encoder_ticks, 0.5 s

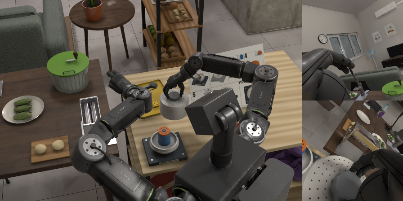R joints 111 75 -110 96 113 -56 -30, 520 -357 221, 0 0 -100, 72 69 0, 43, tips 12 12 104, 20 68 105, 5 68 105, -8 35 47, -18 35 43. L joints 118 17 -97 106 33 -73 115, 574 -81 441, 65 -37 -67, -75 -15 -64, 76, tips 13 5 104, 20 -84 105, 5 -83 105, -8 -33 56, -18 -33 50. Torso joints 710. Base. Camera -342 722 1412, 51 -55 -66, -75 -66 -3
3306,2905,801,3135,3328,1406,1705,43,12,12,104,20,68,105,5,68,105,-8,35,47,-18,35,43,3386,2241,947,3250,2421,1215,3361,76,13,5,104,20,-84,105,5,-83,105,-8,-33,56,-18,-33,50,710,0,0,2048

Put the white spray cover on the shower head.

3265,2844,859,3057,3475,1269,1415,29,16,52,90,18,46,100,5,47,99,-8,35,48,-18,35,42,3386,2241,947,3250,2421,1215,3362,76,13,5,104,20,-85,105,5,-83,105,-8,-33,56,-18,-33,49,710,0,0,2048
